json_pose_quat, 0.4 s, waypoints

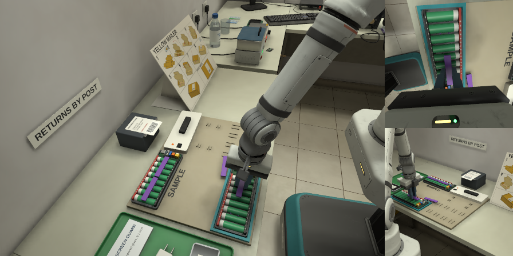R 503 218 807, 10 -1 -100, 99 -11 10, 15. Base. Camera 515 664 1408, 20 -72 -66, -97 -23 -5
{"arm": {"position": [0.503, 0.218, 0.807], "rotation": [0.036, 0.744, 0.667, 0.033], "gripper": 0.015}, "base": [0.000, 0.000, 0.000]}

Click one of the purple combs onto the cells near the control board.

{"arm": {"position": [0.499, 0.219, 0.800], "rotation": [0.038, 0.740, 0.671, 0.035], "gripper": 0.008}}
